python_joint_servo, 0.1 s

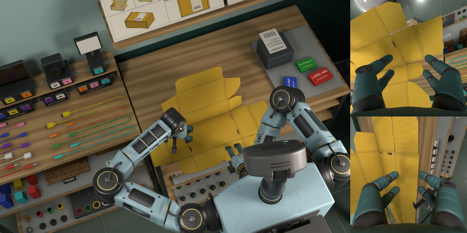R joints 95 -3 -132 129 -146 96 147, 354 -22 825, 77 -1 -64, -64 0 -77, 39, tips 18 -27 131, 19 28 131, -19 28 131, -19 -28 131. L joints 100 54 -101 119 -96 77 134, 457 170 930, 20 -5 -98, 37 93 3, 63, tips 19 40 131, 19 -39 131, -19 -40 131, -19 40 131. Torso joints 659. Base. Camera -290 302 2504, 46 -9 -88, -32 -94 -8
right.servo_j([1.662, -0.054, -2.306, 2.247, -2.552, 1.676, 2.566])
right.gripper.move(0.039)
right.move_thumb(0.018, -0.027, 0.131)
right.move_index(0.019, 0.028, 0.131)
right.move_middle(-0.019, 0.028, 0.131)
right.move_ring(-0.019, -0.028, 0.131)
left.servo_j([1.743, 0.938, -1.761, 2.072, -1.670, 1.346, 2.333])
left.gripper.move(0.063)
left.move_thumb(0.019, 0.040, 0.131)
left.move_index(0.019, -0.039, 0.131)
left.move_middle(-0.019, -0.040, 0.131)
left.move_ring(-0.019, 0.040, 0.131)
torso.move(0.659)
base.move(0.000, 0.000, 0.000)

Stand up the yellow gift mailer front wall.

right.servo_j([1.701, 0.026, -2.269, 2.264, -2.500, 1.563, 2.488])
right.move_thumb(0.018, -0.028, 0.131)
right.move_middle(-0.019, 0.029, 0.131)
right.move_ring(-0.019, -0.029, 0.131)
left.servo_j([1.712, 0.714, -1.746, 1.989, -1.722, 1.374, 2.780])
left.gripper.move(0.064)
left.move_index(0.019, -0.040, 0.131)
